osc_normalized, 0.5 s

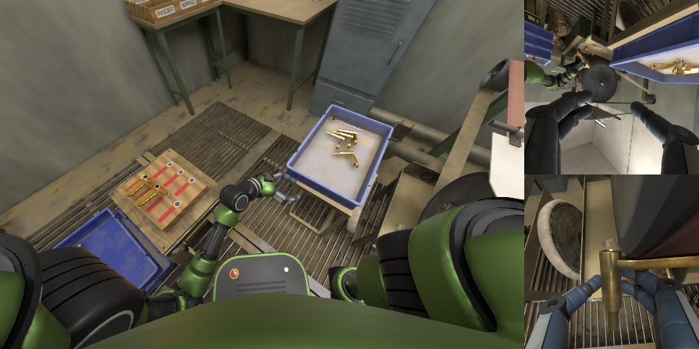R 179 -644 507, 48 -43 -76, -66 -75 1, 20, tips 0 -19 145, 12 19 146, -12 17 145. L 392 -148 695, -5 -94 -35, 100 -5 -3, 51, tips 0 34 145, 12 -33 146, -12 -33 146. Base. Head -4 58. Camera 100 -7 1284, 53 -4 -85, -7 -100 0

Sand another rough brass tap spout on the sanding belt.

[0.028, -0.023, -0.038, 0.000, 0.000, 0.000, 0.92, 0.000, 0.007, -0.002, 0.000, 0.007, 0.004, 0.000, 0.005, 0.008, 0.000, 0.000, 0.000, 0.000, 0.000, 0.000, 0.19, 0.000, 0.000, 0.000, 0.000, 0.000, 0.000, 0.000, 0.000, 0.000, 0.000, 0.000, 0.000, 0.000, 0.000]
